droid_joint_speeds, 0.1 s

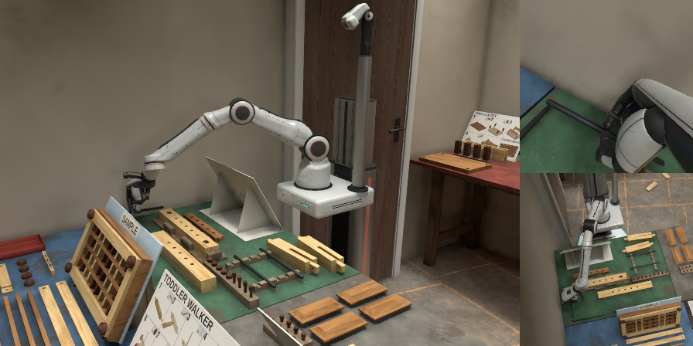R joints 22 57 68 -64 50 93, 754 -389 819, 17 -2 -99, 0 -100 2, 0, tips 24 53 155, 26 79 158, 9 64 90, -14 60 80, -31 60 73. Torso joints 523. Base. Camera 1351 1583 1595, -52 -81 -29, -84 54 0

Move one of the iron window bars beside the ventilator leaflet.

[0.00, -0.09, 0.02, 0.04, 0.05, -0.10, 1.00, 0.000, 0.000, 0.000, 0.000, 0.000, 0.000, 0.000, 0.000, 0.000, 0.000, 0.000, 0.000, 0.000, 0.000, 0.000, 0.001, 0.000, 0.000, 0.00]
